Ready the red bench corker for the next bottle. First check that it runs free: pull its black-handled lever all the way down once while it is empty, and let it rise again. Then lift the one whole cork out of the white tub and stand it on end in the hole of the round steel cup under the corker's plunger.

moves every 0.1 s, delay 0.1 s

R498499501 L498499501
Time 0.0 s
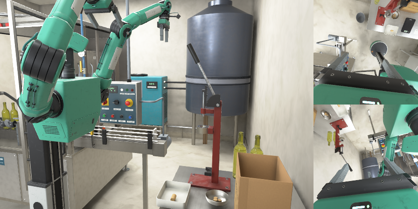C510 R452454511524566571407496535110e425491418 L514458653499600500472499404110e450446601

R503500505500500499500
R510502511
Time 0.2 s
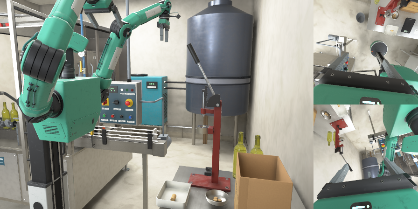C510 R452454512524566571407496535110e425491418 L514458653499600500472499404110e450446601

R521505520501500497500
R530506527501500496495
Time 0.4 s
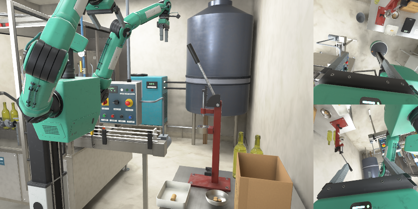C510 R455455514525566571406497535110e426491419 L513457653499600500472499404110e451446602

R536508533501499494500
R538508535501499493496
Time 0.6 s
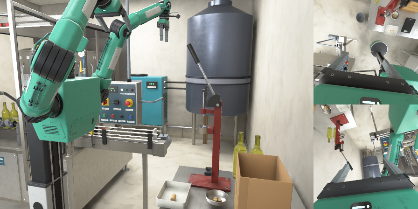C510 R462456520527564572406500535105e430491422 L513457653499600500472499404110e451446602

R539508535502500492500
R538507534502500492495
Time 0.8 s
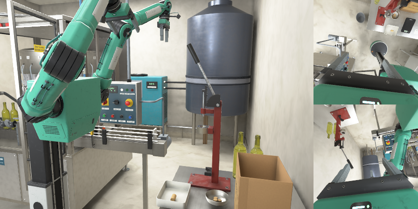C510 R471458528530562572406505534101e435491426 L514458653499600500472499404110e451446602

R538507534501500491500
R539507535501500491496
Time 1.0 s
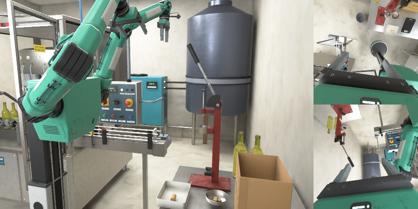C510 R480460535533560573407510534096e440492430 L514458653499600500472499404110e450446602

R539508535501500491500
R540508534501500490496 L499500500
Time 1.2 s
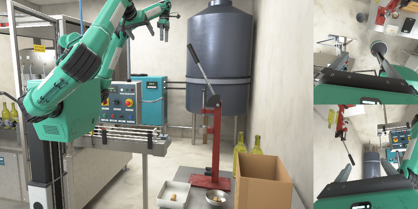C510 R488462543536557574407515534092e445492436 L513458653499600500472499404110e450445601

R540508534501501490500
R539507534501501490496
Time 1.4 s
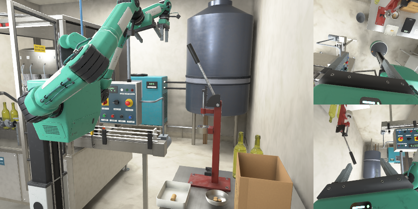C510 R497464550540554574409522534088e449493441 L514458653499600500472499404110e450446601

R538507533501501490500e517502526
R538507533500501490496e516502527
